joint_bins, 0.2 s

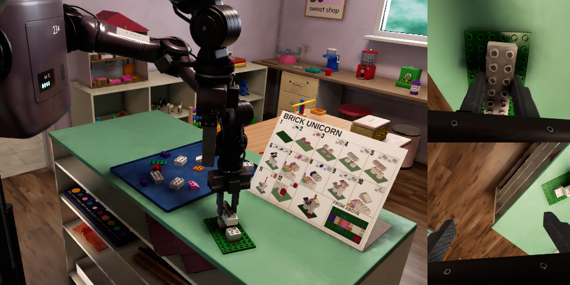R joints 132 30 -122 100 -76 33 154, 489 -154 377, 0 0 -100, 0 100 0, 110. L joints 77 22 -104 69 -68 -5 67, 536 126 63, 0 0 -100, 94 33 0, 30. Torso joints 875. Base. Camera 509 -782 644, -2 92 -38, 100 4 5

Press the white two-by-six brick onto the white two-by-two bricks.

128 128 128 128 128 128 128 255 126 113 131 112 125 129 136 0 128 128 128 128
